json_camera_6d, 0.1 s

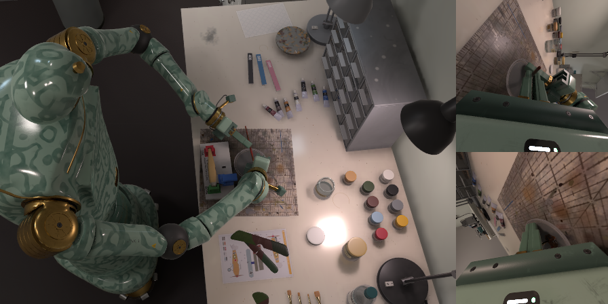R 116 34 1473, 21 -34 92, -23 89 38, 0. L 63 -27 1451, 77 60 23, 17 14 -97, 4. Base. Camera 1354, 3 -44 -90
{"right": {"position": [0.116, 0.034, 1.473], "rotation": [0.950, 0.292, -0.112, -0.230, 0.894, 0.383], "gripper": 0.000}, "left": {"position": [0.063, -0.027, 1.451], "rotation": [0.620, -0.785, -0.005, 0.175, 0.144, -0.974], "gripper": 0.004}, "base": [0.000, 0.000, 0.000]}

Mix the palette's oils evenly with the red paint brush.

{"right": {"position": [0.115, 0.038, 1.480], "rotation": [0.950, 0.292, -0.110, -0.234, 0.899, 0.370], "gripper": 0.000}, "left": {"position": [0.057, -0.045, 1.461], "rotation": [0.620, -0.785, -0.005, 0.177, 0.147, -0.973], "gripper": 0.000}, "base": [0.000, 0.000, 0.000]}
